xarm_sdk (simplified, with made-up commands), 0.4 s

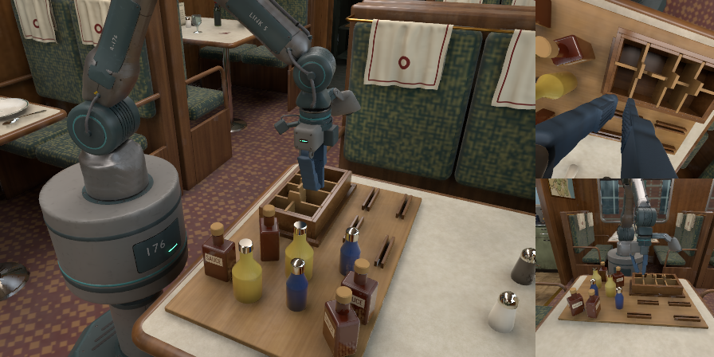R 493 190 138, 5 1 -100, -16 99 1, 13. Base. Camera 901 -525 619, -52 69 -50, 80 60 -1
arm.set_servo_cartesian([493.1, 190.3, 137.6, 179.7, 3.0, -170.8])
arm.set_gripper_position(123)
base.move(0.0, 0.0, 0.0)

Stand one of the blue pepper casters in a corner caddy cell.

arm.set_servo_cartesian([592.4, 140.3, 148.5, 180.1, 14.7, -169.9])
arm.set_gripper_position(368)
base.move(0.0, 0.3, 0.0)
